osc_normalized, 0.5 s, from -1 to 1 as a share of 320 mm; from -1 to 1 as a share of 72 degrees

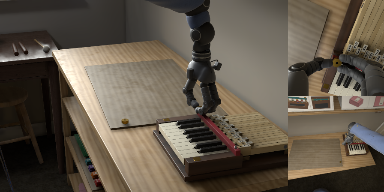R 823 -565 76, 0 0 -100, 21 -98 0, 12, tips 0 -19 157, 15 17 160, -15 14 158. Base. Camera 173 -1884 714, 30 88 -37, 94 -33 -1

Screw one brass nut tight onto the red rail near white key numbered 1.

[0.003, 0.001, -0.002, 0.001, 0.002, -0.701, 1.00, 0.000, 0.015, -0.007, 0.000, -0.009, -0.004, 0.000, -0.009, -0.004, 0.000, 0.000, 0.000]
